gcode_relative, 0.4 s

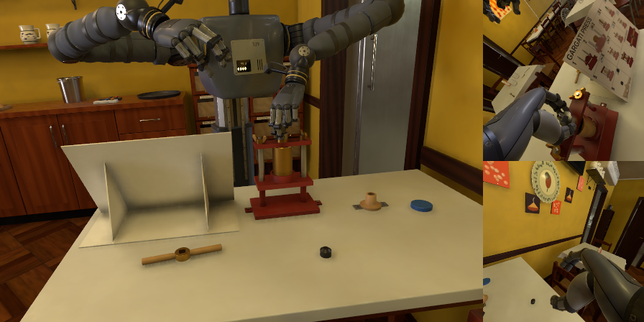R 526 -248 435, 21 54 -81, 93 15 34, 59, tips 15 10 124, 24 84 125, 6 84 125, -10 40 66, -22 39 60. L 409 -35 233, 0 0 -100, -57 82 0, 24, tips 23 -27 124, 23 -67 125, 5 -65 125, -10 -41 57, -21 -41 52. Camera 1201 -457 465, -89 33 -33, 37 93 -6

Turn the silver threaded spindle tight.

T1 G91 G1 X0.5 Y0.2 Z-0.1 A0.0 B0.0 C0.0 S59.1
T2 G91 G1 X0.1 Y0.1 Z0.0 A0.0 B0.0 C0.0 S25.0
T2 M100 (thumb) 10.0 29.7 10.7
T2 M100 (index) 2.0 -16.9 4.4
T2 M100 (middle) -0.7 -13.7 5.3
T2 M100 (ring) 0.5 0.0 -1.0
